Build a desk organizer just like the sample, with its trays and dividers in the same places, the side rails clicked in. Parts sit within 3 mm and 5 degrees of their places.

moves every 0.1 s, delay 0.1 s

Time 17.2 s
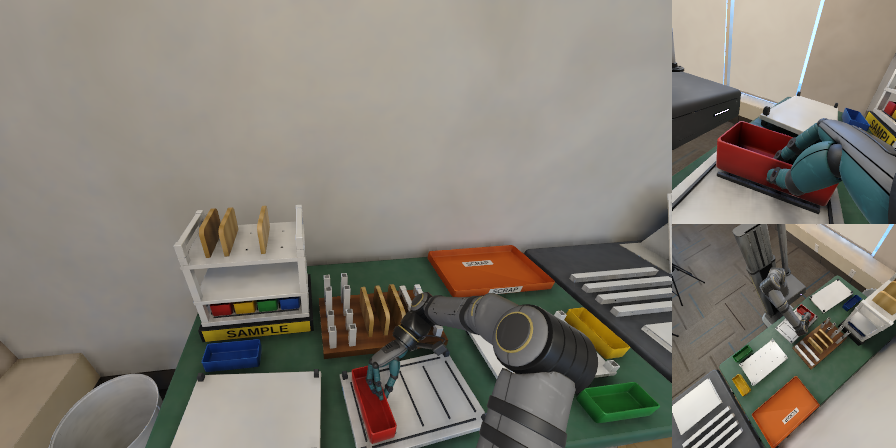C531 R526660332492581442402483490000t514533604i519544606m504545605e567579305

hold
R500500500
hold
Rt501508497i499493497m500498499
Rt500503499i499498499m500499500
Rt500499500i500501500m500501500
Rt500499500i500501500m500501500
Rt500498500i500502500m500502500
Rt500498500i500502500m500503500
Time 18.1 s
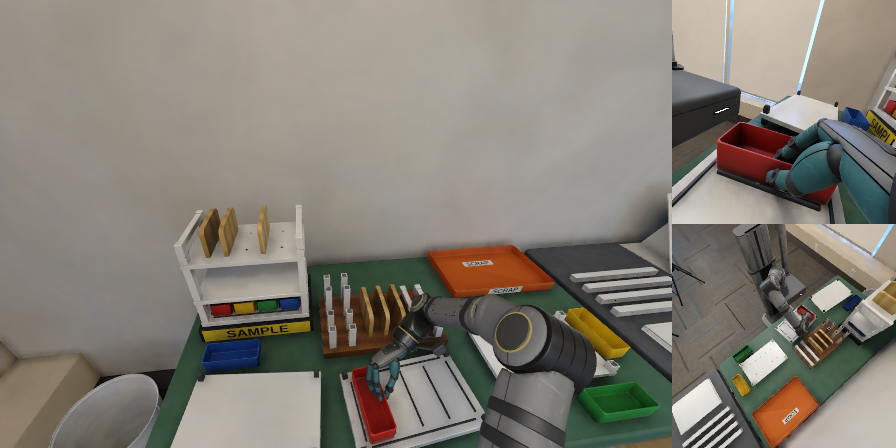C531 R526661332492581442402483490001t514532604i519546606m504546605e567579305

Rt500494500i500507500m500506500
Rt500493500i500509500m500507500
Ri499507499
Rt499497500
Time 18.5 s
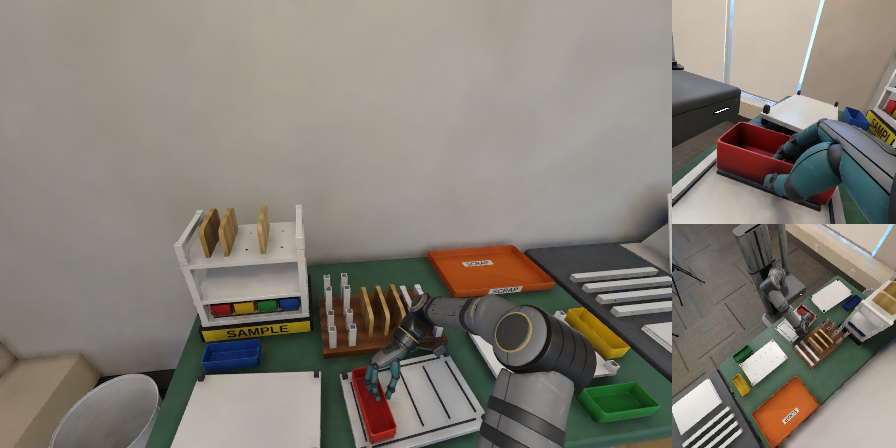C531 R526661332492581442402483490014t513526604i519553606m504553605e567579305

hold
Rm499500500
R500498500
R500491500
R501482501501500500500
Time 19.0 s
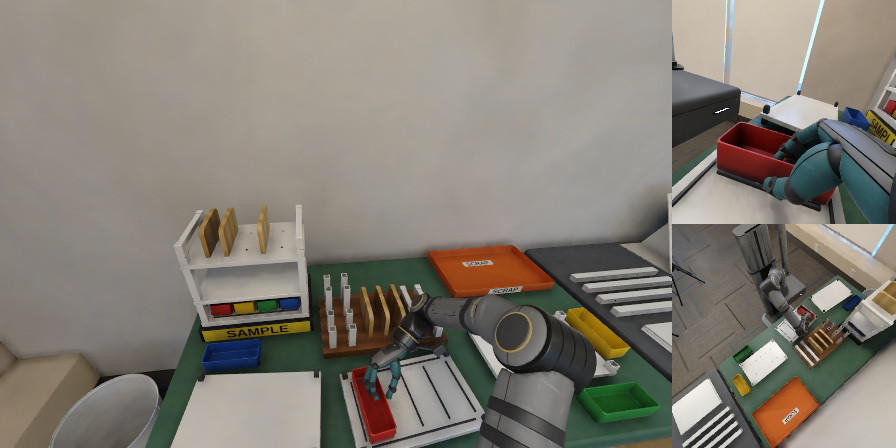C531 R526661332492581442402483490018t513524604i518555605m503554605e567579305

R507474505504501501500
R514469510509501502500
R525471518516502503500
R535475525522503504500
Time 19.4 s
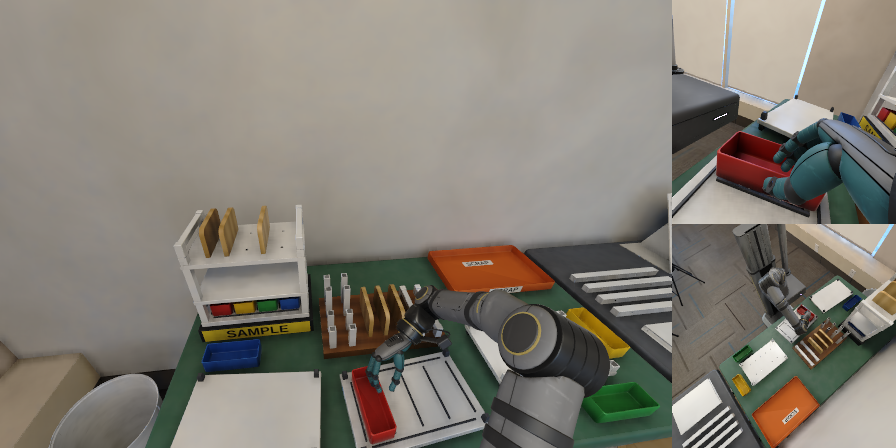C531 R528654334491584446402483490018t513524604i518555605m503554605e567576302

R543483531527504505500
R547489535529504505500
R544494533527504505500
R538497529524503504500
